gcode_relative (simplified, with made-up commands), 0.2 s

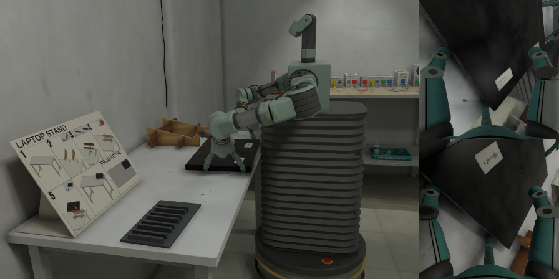R 348 66 792, 4 68 -73, 88 31 35, 142, tips 0 -93 141, 71 41 146, -71 41 146. L 330 409 797, 12 -68 -73, 12 -72 69, 142, tips 0 82 147, 70 -41 147, -73 -55 141. Base. Camera 21 1706 1245, 26 -93 -27, -96 -26 -5

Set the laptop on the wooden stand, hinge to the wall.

T1 G91 G1 X0.0 Y0.0 Z0.0 A0.0 B0.0 C0.0 S141.0
T1 M100 (thumb) 0.0 3.7 1.2
T2 G91 G1 X0.1 Y0.1 Z0.1 A-0.1 B0.2 C0.0 S140.0
T2 M100 (middle) 2.8 1.0 1.9
